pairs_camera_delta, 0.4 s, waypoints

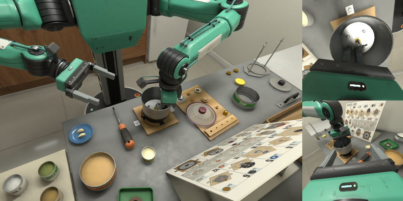R -148 -40 523, 92 38 8, -23 71 -66, 110. L 51 32 636, -6 67 74, -1 -74 67, 15. Base. Camera 550, 6 -67 -74

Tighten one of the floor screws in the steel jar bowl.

R: position x=+0 y=+0 z=+0 | L: position x=+0 y=+0 z=+0 rotation rx=+0.0 ry=+0.1 rz=+0.1 grip=-15
